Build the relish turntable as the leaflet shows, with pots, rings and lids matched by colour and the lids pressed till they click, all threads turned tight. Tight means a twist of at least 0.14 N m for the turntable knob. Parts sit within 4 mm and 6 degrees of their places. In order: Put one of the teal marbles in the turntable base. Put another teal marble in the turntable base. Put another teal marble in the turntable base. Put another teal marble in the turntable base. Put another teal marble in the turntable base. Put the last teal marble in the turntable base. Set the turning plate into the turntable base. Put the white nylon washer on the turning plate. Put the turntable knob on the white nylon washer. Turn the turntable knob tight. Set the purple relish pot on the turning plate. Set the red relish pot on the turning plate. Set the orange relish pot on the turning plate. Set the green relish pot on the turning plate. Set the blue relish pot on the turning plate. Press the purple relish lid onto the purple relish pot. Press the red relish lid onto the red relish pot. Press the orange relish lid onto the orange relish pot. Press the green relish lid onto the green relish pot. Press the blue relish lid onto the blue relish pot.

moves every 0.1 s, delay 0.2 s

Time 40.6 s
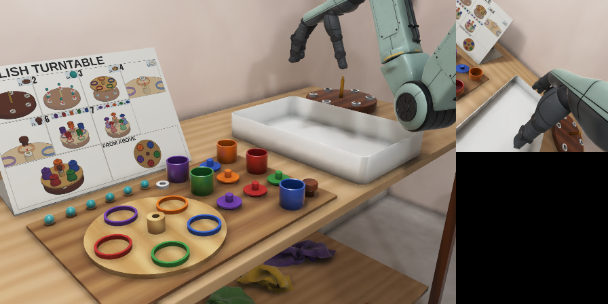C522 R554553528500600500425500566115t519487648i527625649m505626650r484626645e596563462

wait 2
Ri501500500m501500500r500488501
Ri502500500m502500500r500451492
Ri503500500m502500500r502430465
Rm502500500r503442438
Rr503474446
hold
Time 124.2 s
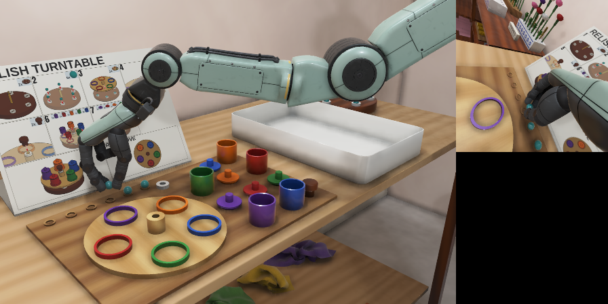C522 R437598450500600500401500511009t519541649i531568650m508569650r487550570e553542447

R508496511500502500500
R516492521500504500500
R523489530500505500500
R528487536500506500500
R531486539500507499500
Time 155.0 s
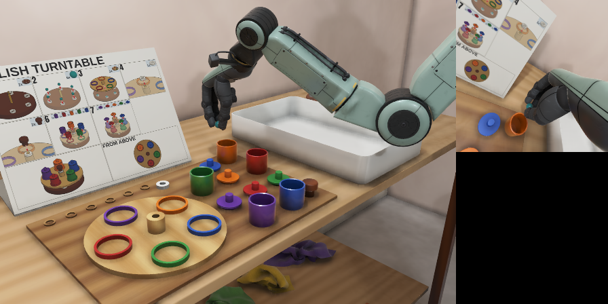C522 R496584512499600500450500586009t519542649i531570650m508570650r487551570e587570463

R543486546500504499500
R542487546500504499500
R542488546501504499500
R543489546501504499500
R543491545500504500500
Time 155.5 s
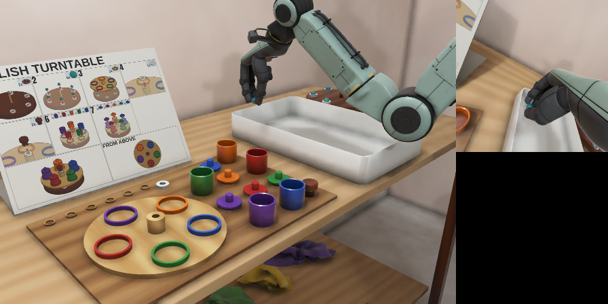C522 R520577538500600499456500590009t519542649i531570650m508570650r487551570e595571474

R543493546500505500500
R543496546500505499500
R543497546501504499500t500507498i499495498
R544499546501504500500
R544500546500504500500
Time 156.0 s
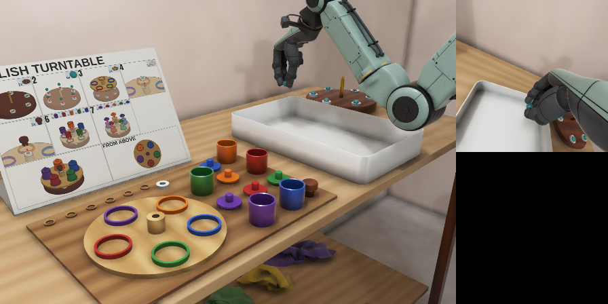C522 R544573563500600499464501593009t519542649i531570650m508570650r487551570e603569487

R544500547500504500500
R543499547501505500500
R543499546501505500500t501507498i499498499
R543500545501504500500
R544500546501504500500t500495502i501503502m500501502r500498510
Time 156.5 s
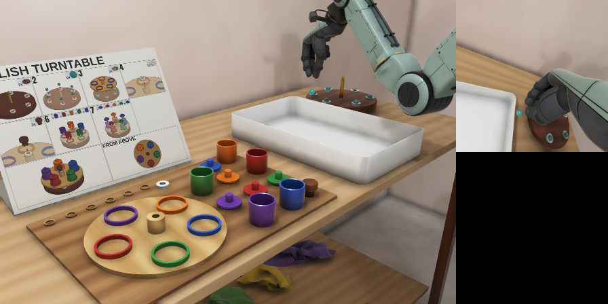C522 R568573590500600499471501596000t519548647i530566648m508566648r487550570e612564500

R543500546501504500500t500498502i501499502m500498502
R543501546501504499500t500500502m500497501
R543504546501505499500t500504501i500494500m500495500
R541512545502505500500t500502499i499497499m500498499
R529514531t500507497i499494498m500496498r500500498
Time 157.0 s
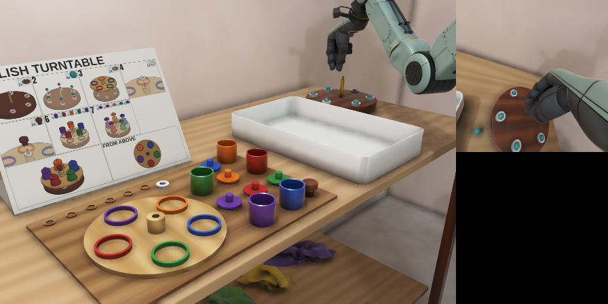C522 R592573616500600498478502598000t520547649i531566651m508564650r487548579e621554515

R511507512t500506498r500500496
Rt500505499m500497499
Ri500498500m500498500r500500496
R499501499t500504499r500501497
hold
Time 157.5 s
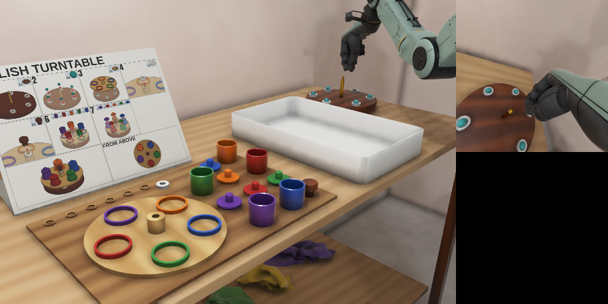C522 R602577626500600500482500598000t519550648i531562650m509562649r487549576e625551518

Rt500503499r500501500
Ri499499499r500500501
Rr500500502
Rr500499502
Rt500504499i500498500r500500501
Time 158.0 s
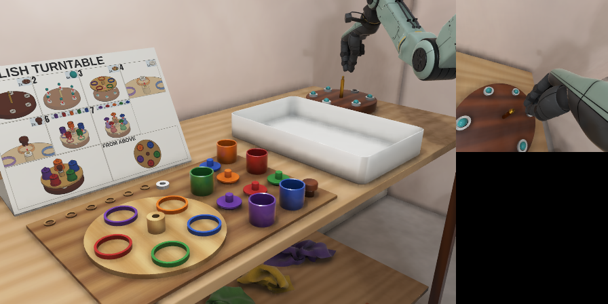C522 R602577626500600500482500598000t519549649i531562650m509562650r487550574e625551518

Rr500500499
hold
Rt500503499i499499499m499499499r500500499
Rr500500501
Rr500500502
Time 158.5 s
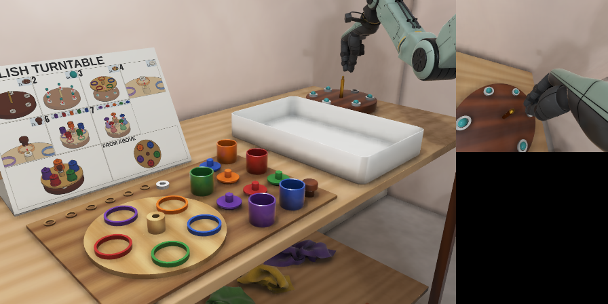C522 R602577626500600500482500598000t519549649i531562650m508562650r487549574e625551518

Rt500504499i500498499m500498499r500500501
Rt500503499i500499500
Rt500492502i502513504m499493493
Rt500476504i499532505m498485475r500500501
Rt497449501i493549501m499486456r500499502
Rt500457499i490543496m501498452r500499504
Rt502468496i493527495m501504471
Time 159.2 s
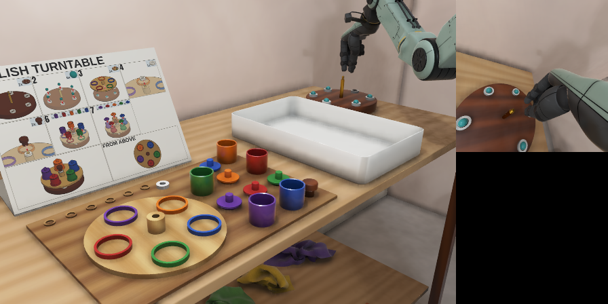C522 R602577626500600500482500598014t519534652i531585655m506549631r487549576e625551518

Rt502481496i494515496m501504489
Rm501502496
hold
hold
hold
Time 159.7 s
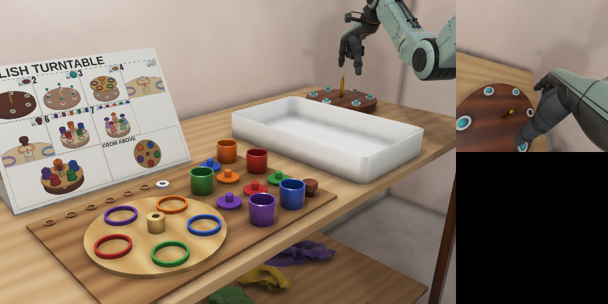C522 R602577626500600500482500598081t520488648i520624649m508552591r487548580e625551518

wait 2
R498500495500498501500t500508501i500496501
R494500488499496503500t500511501i500493501
R488500477499493505500t500513501i500491501
R483500467498490506500t500511500i500493499
R479502461497487508500t500511500
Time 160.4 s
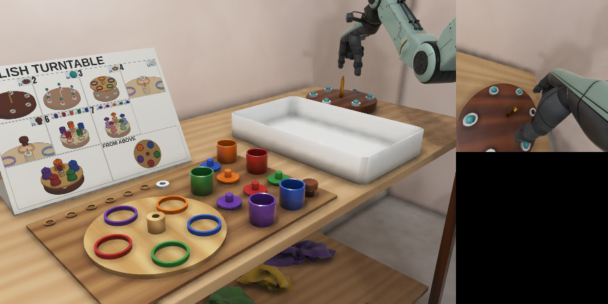C522 R600577623497600500477500597068t520496649i520614651m508552590r487548580e625553517

R477505458496486509500t500511500i500499498
R478511458496486509500t500511500i500497499
R478516458495486508500t500511500i500493500
R478521460494486508500t500510500i500490500
R479524463494487508500t500509500i500490500
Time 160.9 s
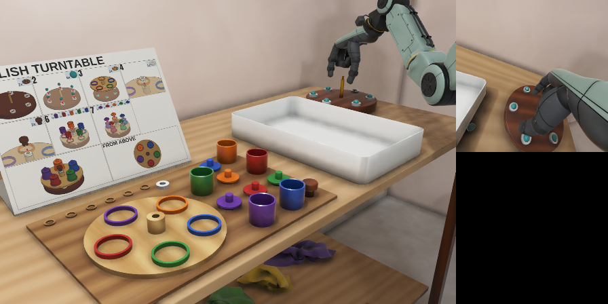C522 R587582598483598491452499588044t520515649i520606650m508552590r487548580e627565503

R481525466495488507500t500508500i500490500
R483523470496489506500t500508500i500490500
R488517478496492504500t500508500i500489500
R492510487497496503500t499502500i500489500
R496504495t500503500i500495500
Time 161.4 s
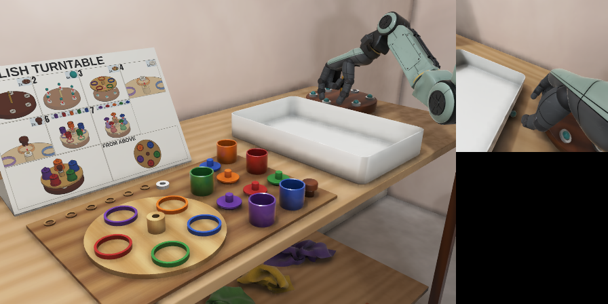C522 R577593580475595479435500576023t520529649i520589650m508552590r487548580e628572493

R499502498499499500500t500499500
Rt500504499i500495499m500500499r500500499
Rt500501500i500497500m500501500r500500501
Rt500503499i500497499m500500499r500500499
Rt501506499i501495499m500500497r500501497
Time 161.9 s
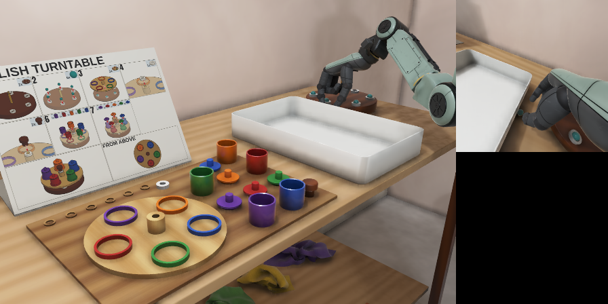C522 R576595578475594477433500575016t519531648i520581650m508552589r487548579e628572492

Rt500499500i500501500m499500500r500501500
Rt500498501i500502501r500500501
Rm500500502r500499502
hold
R499501499
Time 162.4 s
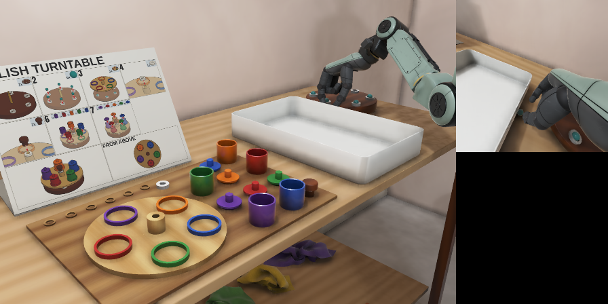C522 R576595578475594477434500575016t520532649i521581650m508552589r487548580e628572492

R498505498
R497511498
R496518496
R495522495
R495519496
R496514497
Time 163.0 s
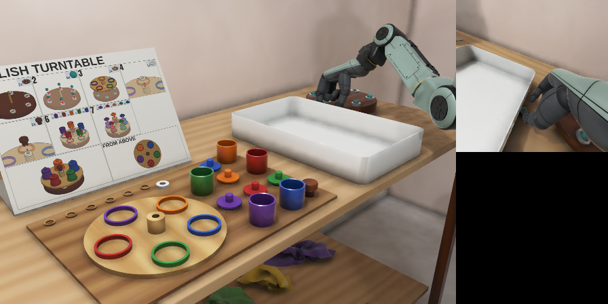C522 R574602577475594477433501575016t520532649i521581650m508552589r487548580e628573489

R497510497
R498507498
R499504499
hold
hold
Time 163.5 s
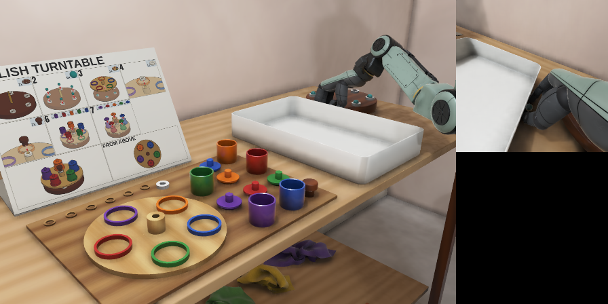C522 R573607576475594477434500575016t520532649i521581650m508552589r487548580e628574487

R498501499
Rt500503500i500498500
Rt500506500i500494500
R499502499t500507500
Rt500507500i501494500
Rt500507499i501494500
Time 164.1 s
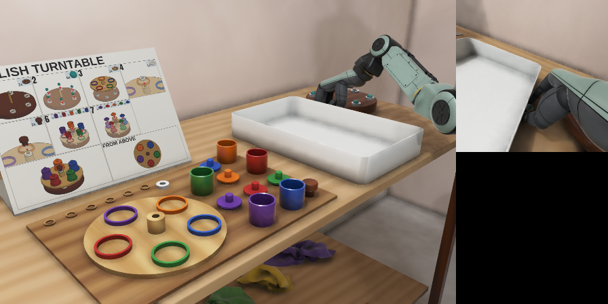C522 R572607575475594477434501575012t520534649i521578650m508552589r487548580e627574487

Rt500508499i501494500
Rt499507499i500494500
Rt499504499i500497499
Rt500507497i501493497m500500498r500501498
Rt500509497i501491497m500499496r500500496
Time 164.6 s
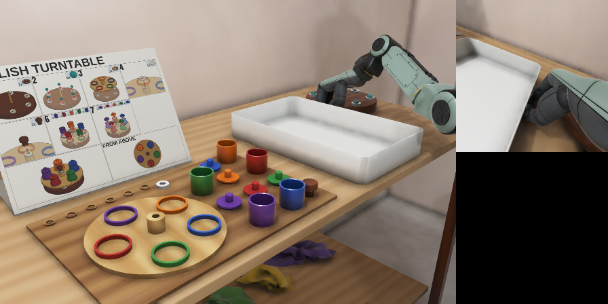C522 R572607575475594477434500575004t520539650i521572651m508552589r487548580e627574487

R500501500
R500498500i501492498m500500496r500500496
R501494501m500500496r500500497
R503489503t501509498m500500496r500500497
R504486503m500500496r500501497
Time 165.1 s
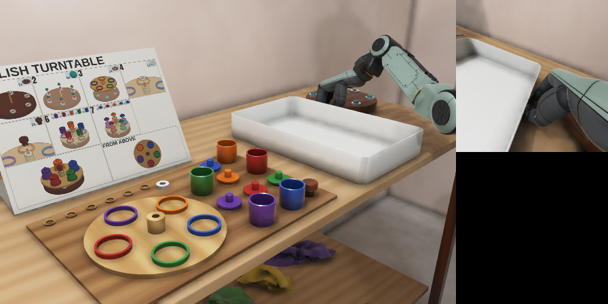C522 R572607575475594477434501575003t520539649i521571651m508552585r487548575e627575487

R503488503
R502491502m500500496r500501497
R501495501
R501498501m500501497r500501497
R501499500
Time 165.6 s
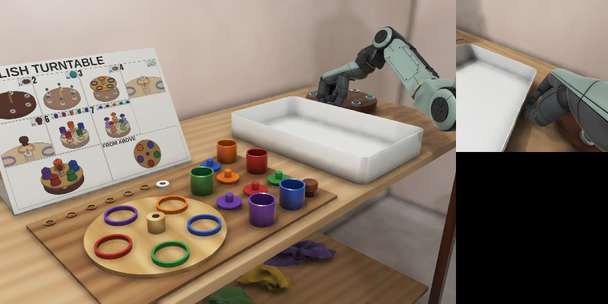C522 R574600577475594477434500575003t519540649i521571651m508552578r487550570e628573490

hold
R500500500m500501499r500501499
hold
hold
R505498503501501500500
R512495507501502499500
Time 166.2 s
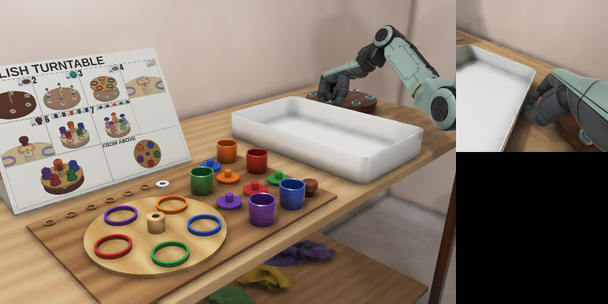C522 R574600577475594477434500575004t519540649i521571651m508554576r487551567e628573490

R519492511502502498500
R523490515502503497500
R526490516502504497500
R527490516503504497500
R526490516503503497500
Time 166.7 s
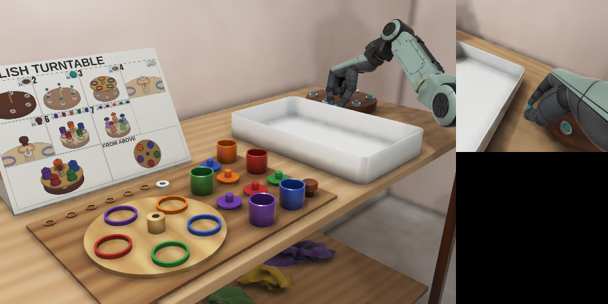C522 R585596584477596482438500578004t519540649i521571651m508554576r487551567e630572493

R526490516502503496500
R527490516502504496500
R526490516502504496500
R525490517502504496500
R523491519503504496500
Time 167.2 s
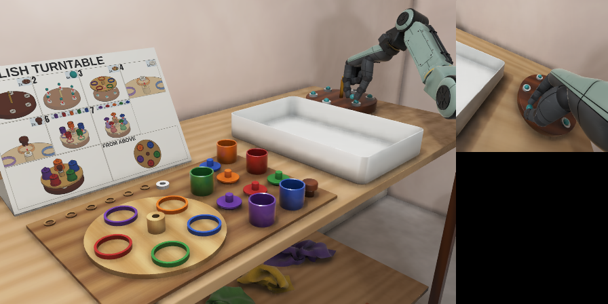C522 R600591593482598488443500582004t519540649i521571651m508554576r487551567e634568499

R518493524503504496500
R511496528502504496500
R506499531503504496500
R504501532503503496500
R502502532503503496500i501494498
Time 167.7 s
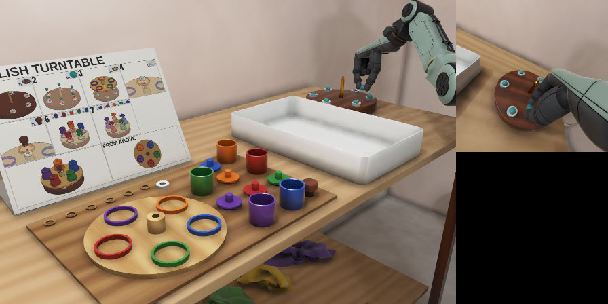C522 R609588608488599493450500586000t520542648i522568650m508554576r487551567e636562508

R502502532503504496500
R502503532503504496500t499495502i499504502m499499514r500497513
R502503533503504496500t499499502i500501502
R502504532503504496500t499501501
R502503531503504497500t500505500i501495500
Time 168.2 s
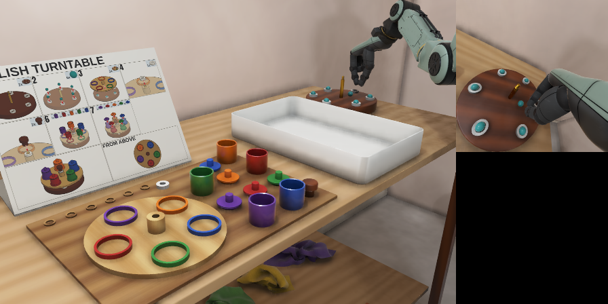C522 R611589626495600497455501589000t520544649i522567650m508552587r487548577e634551519

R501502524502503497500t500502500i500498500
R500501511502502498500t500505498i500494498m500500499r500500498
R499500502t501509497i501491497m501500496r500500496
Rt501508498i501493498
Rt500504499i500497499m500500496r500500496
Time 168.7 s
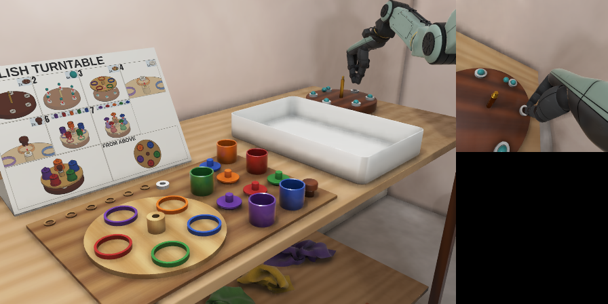C522 R611590636499600499459500591000t519548648i522563650m508553588r487548578e633543525

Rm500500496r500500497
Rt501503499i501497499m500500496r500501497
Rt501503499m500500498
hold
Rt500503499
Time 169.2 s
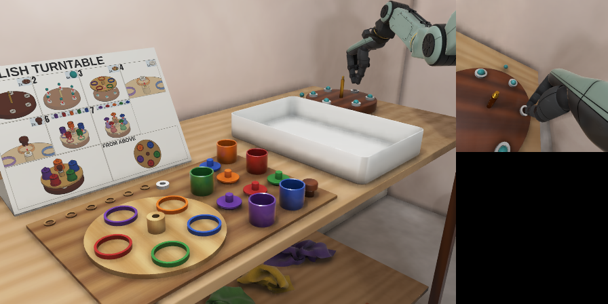C522 R611590636499600500459500591000t519548648i523563650m508553582r487549573e633544525

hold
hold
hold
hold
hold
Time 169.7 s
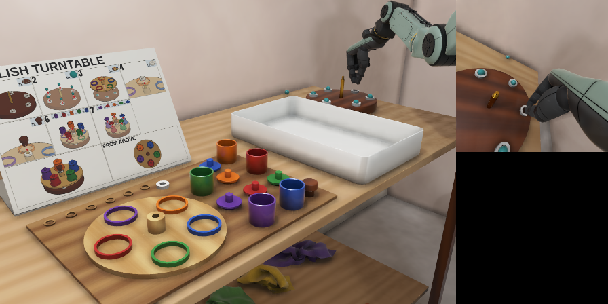C522 R611590636499600500459500591000t519548648i523563650m508553582r487549573e633544525

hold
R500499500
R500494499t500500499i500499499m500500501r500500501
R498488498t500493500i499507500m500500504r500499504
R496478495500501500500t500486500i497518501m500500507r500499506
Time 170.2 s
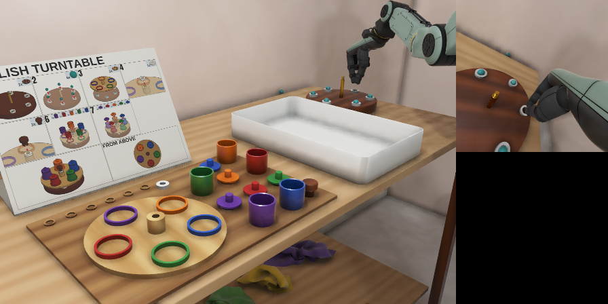C522 R611589636499600500459500591000t519548648i523563650m508553582r487549573e633544525

R495467493t500485500i498516500m500500506r500499506
R495459493499502500500t500490500m500500503r500500503
R494454492499502500500t500496500m500500501
R493452492500502500500
R493453491
